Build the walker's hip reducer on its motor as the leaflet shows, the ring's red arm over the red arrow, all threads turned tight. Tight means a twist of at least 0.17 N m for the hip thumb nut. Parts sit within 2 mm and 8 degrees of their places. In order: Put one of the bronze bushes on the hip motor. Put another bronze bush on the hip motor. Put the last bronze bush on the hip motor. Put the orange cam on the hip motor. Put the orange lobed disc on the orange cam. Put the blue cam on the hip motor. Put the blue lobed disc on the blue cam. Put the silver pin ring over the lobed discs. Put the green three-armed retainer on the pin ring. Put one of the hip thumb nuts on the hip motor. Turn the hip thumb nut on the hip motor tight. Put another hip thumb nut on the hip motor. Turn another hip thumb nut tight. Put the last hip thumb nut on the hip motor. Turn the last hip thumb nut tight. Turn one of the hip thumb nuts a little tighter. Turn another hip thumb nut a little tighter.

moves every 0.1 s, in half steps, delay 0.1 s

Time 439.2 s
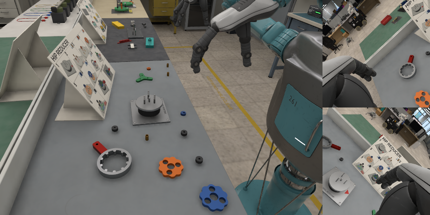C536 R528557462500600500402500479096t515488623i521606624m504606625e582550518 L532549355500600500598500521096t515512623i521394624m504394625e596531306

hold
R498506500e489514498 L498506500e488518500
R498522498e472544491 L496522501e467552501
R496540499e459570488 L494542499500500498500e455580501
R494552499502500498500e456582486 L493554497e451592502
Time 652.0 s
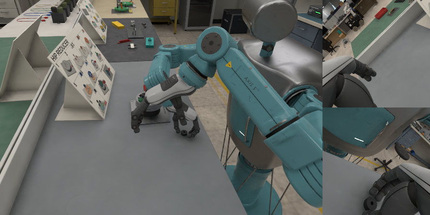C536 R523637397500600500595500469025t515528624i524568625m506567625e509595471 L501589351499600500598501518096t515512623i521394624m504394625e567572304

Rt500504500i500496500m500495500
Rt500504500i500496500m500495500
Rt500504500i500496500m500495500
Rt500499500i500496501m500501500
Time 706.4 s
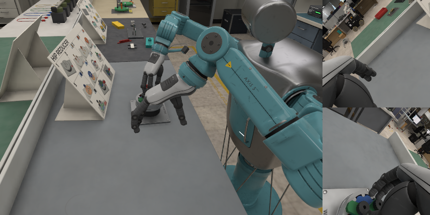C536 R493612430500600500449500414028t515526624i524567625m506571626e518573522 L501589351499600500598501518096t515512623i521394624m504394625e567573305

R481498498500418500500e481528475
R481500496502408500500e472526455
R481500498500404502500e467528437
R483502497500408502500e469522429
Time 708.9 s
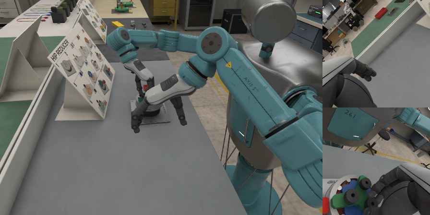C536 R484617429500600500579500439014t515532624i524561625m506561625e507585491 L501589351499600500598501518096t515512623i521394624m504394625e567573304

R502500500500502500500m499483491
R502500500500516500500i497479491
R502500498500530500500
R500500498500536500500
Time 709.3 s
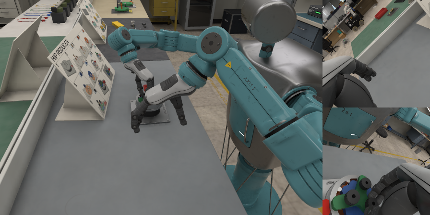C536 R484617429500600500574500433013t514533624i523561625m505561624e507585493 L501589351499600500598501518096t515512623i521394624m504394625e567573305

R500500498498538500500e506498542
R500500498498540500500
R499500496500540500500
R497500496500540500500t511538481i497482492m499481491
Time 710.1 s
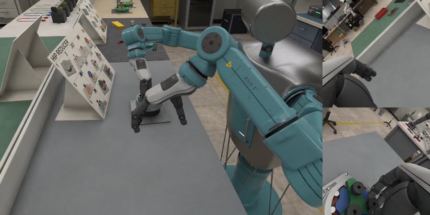C536 R485617429500600500528500404011t508534623i524558625m503560624e511585509 L501588351499600500598501518096t515512623i521394624m504394625e567573304

R497500496498520500500
R497500496498516500500t516536482
R497500496500514502500
R497498496500514502500
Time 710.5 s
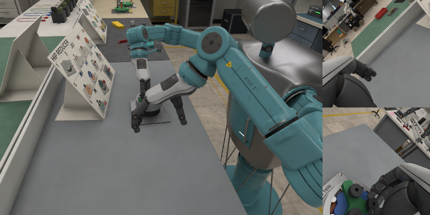C536 R485617429500600500513500401011t508533623i524558625m504561624e512583513 L501588351499600500598501518096t515512623i521394624m504394625e567573304

R497498496500514500500t516535483i496483493m501484492
R498500498500514500500t517535483m501485492
R498500498500514500500
R498500498500514500500t517534484i496483493
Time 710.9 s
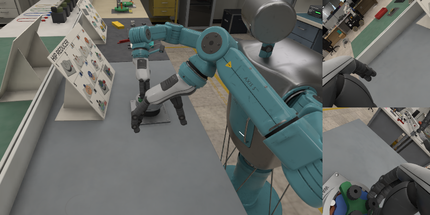C536 R485617429501600500503500400012t509533623i524559625m506561624e513583514 L501588351499600500598501518096t515512623i521394624m504394625e567573304

R498500498500516500500
R498500498500516502500
R498500498500514502500t518533484e506488509
R502500498500514500500
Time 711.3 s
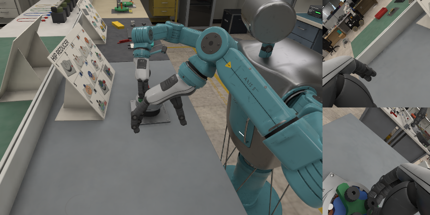C536 R484617428500600500494500400012t510533623i523560625m507560624e513582516 L501589351499600500598501518096t515512623i521394624m504394625e567573304

R502498498500514500500
R502500500500514500500
R502500500500514500500t519533484m498486493
R502498500500514500500
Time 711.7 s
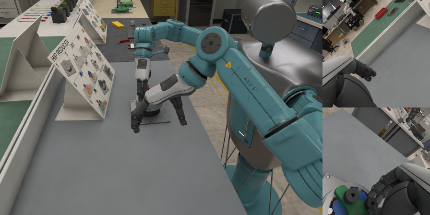C536 R484617428500600500484500401012t510533623i523560626m506560624e514580517 L501589351499600500598501518096t515512623i521394624m504394625e567573304

R500500500500498500500
hold
Rm501488495
hold
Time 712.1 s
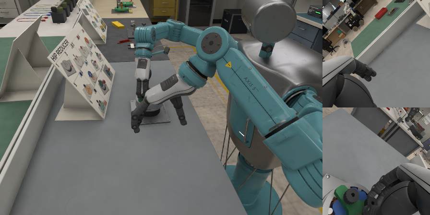C536 R484617429500600500486500401013t519532624i523561626m504559624e514581517 L501589351499600500598501518096t515512623i521394624m504394625e567573305

R498500500t501529487m501488494
Rt491512494m500488494
R500492508t490510495m500490494
R500486508t494511495i499484493m499488494
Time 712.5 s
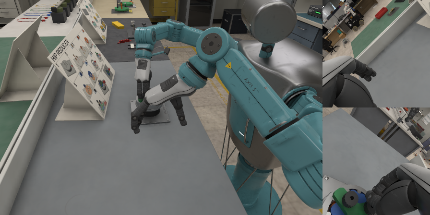C536 R484617427500600500485500401000t529554616i521557624m506556623e514581516 L501589350499600500598501518096t515512623i521394624m504394625e567573304

R500480508t493504499i500488496m499492497
R500476510t491490505i501497499m500499500
R500478508t490474508i501509501m501511502
R501480504t490475507i501511501m501511501
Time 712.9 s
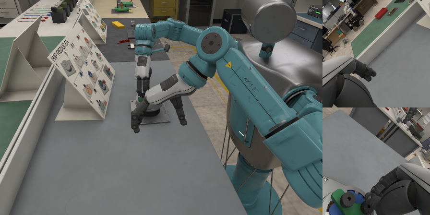C536 R484614428500600500485500401000t527549619i523556625m506558625e514580516 L501588351499600500598501518096t515512623i521394624m504394625e567573305

R500486500t491481504
Rm500504500
R500500500
hold
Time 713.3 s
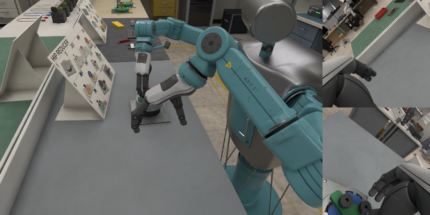C536 R484611428500600500485500401026t516526625i524567626m506568625e514578516 L501589351499600500598501518096t515512623i521394624m504394625e567573305

R500500502500502500500t499500500m500499500
R501500506500514500500
R504500511500530500500
R508498517500544500500
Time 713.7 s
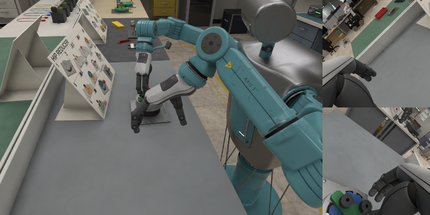C536 R485611430500600500474500403026t515526625i524567626m506567625e516577518 L501589351499600500598501518096t515512623i521394624m504394625e567573305

R508498521500556500500e522470528
R508500521500566500500
R508500521500572500500
R508502521500570500500
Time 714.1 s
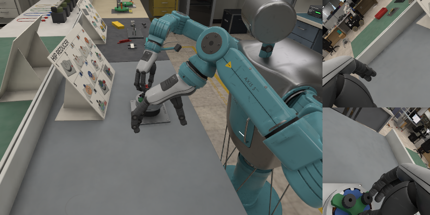C536 R486611434500600500439500421026t515526625i524567626m506567625e519573523 L501589351499600500598501518096t515512623i521394624m504394625e567573304

R508504519500564500500
R505508513500554500500
R504512509500542500500
R504520507500524500500e498494492
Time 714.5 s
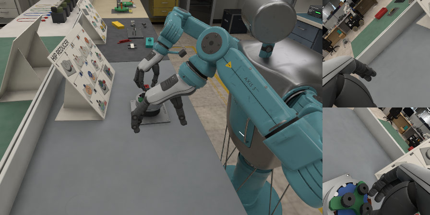C536 R488613437500600500409500458026t515526625i524567626m506567625e520568521 L501589351499600500598501518096t515512623i521394624m504394625e567573304

R503526504
R500520502
hold
hold
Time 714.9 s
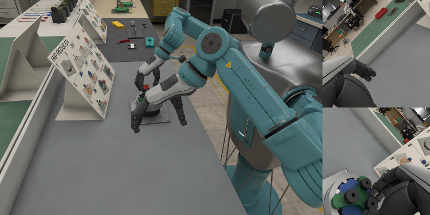C536 R488617438500600500408500461026t515526625i524567626m506567625e519569521 L501589351499600500598501518096t515512623i521394624m504394625e567573305

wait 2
R500500498t500504500i500496500m500497500
Rt500506500i500494500m500495500
Rt500506500i500494500m500495500
Rt500501500i500493500m500495500
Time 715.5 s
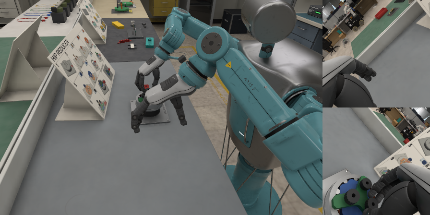C536 R488617438500600500408500461018t515530625i524562626m506563625e519569521 L501589351499600500598501518096t515512623i521394624m504394625e567573305

Rt500502499i500498499m500499499
Rt501517495i499492497m500493497
Rt503532487i497486494m499487493
Rt505541480i496481492m499482491
R500498500500504500500t505539480
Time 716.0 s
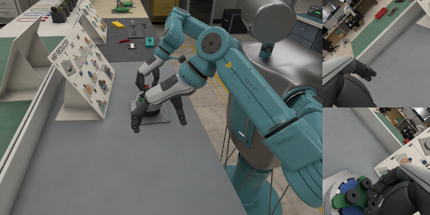C536 R488617438500600500408500461014t515532624i524560625m506562625e519569521 L501589351499600500598501518096t515512623i521394624m504394625e567573305

R498498500500518500500i497480491m499482491
R498498500500532500500
R498498500500538500500
R496498501500540500500
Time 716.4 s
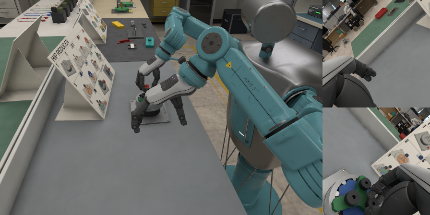C536 R488617438500600500403500475012t513533624i526558625m504562625e518567517 L501589351499600500598501518096t515512623i521394624m504394625e567573304

R496498501500540500500i495484493m502481491
R498498500500540500500e493480467
R498498500500540500500t510536483m500483492
R500498498500540500500t510534484i495484493m497484492
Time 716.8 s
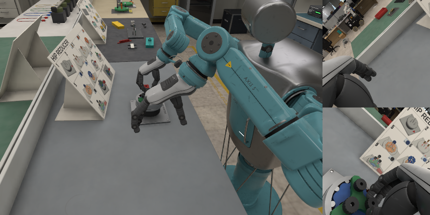C536 R488617438500600500400500504012t511533624i526558625m509562625e516564510 L501588351499600500598501518096t515512623i521394624m504394625e567573305

R498498498500540500500t512531486i495485494m497485493
R498498500500538500500t513529487i495487494
R498498500502538500500t514529488i495488495
R498498502502538500500t515528488e501478465
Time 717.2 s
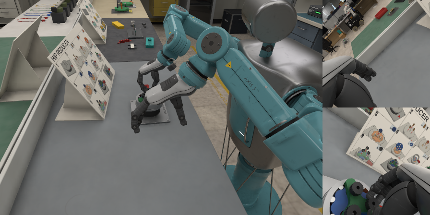C536 R488617438500600499404500529012t509534623i525558625m505562625e515563504 L501589351499600500598501518096t515512623i521394624m504394625e567573304

R498498502500530500500t515529488e507472474
R501500504500520500500
R501500504500516500500t510533484i497485494m500482491
R501498504502514500500t510535483i497484493m500481490e502492487
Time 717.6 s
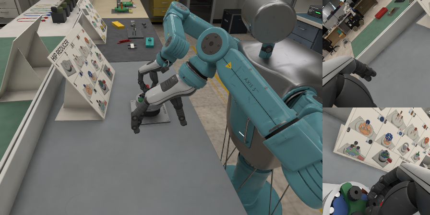C536 R488617437500600499413500549012t514533624i524558625m505562625e515559497 L501589351499600500598501518096t515512623i521394624m504394625e567573304

R501500504502514500500e505484487
R501500504500514500500t510536482
R501498504500514500500e506486489
R501500506502514500500e508482488
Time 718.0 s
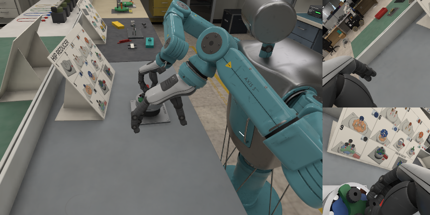C536 R488617437500600500417500556012t514533624i524557625m505563625e516557495 L501589351499600500598501518096t515512623i521394624m504394625e567573305

R501500506502514500500
R506498507500514498500t495526486i497487494m500481491e508484488
R511498502500514498500t493516492m500485493e509482484
R511498502502514498500t493515493i498487495e507486482
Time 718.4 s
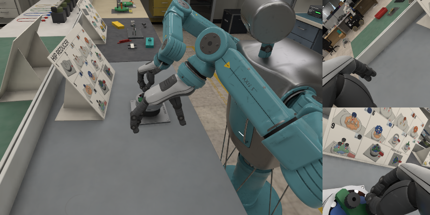C536 R486617438499600500424500565000t527551618i523555624m506559624e517553491 L500589351500600500598500518096t515512623i521394624m504394625e567573305

R511498502500522498500t493514493m499485494e505490483
R511498502500530498500t492511494i497488495m499486494e505490473
R508498500500522498500t490507497i497489496m499488495e505490476
R510500498t490502500i498490497m499491496
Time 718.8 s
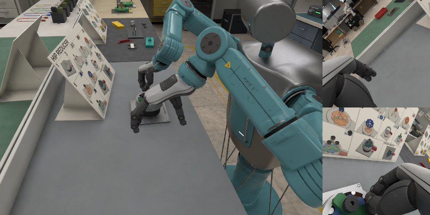C536 R487617438500600500435500576000t528551618i524557625m507559625e518552488 L500589351500600500598500518096t515512623i521394624m504394625e567573305

Rt490499501i499492497m499492497
Rt490497503i499493498m499494498
Rt489493503i499495498m499495498
R512496498t489492504i500495499m499496499
R512490498t492490504i500495499
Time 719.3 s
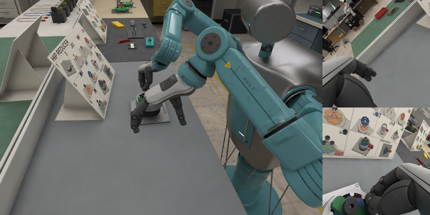C536 R486616438499600500438500579000t527551619i524558626m507559626e518551487 L500589351500600500598500518096t515512623i521394624m504394625e567573305

R512484498t491488505i500497499m499498499
R510482498t491487504i499500499m500499498
R508482498t490481504i500508500m500505499
R500484498t494485501i500511500m500508499
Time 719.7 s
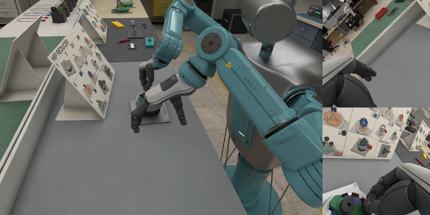C536 R488613438500600500438500578004t519539624i523557625m506559625e520550487 L501588351499600500598501518096t515512623i521394624m504394625e567573305

R498490500
Rm500504500
hold
hold
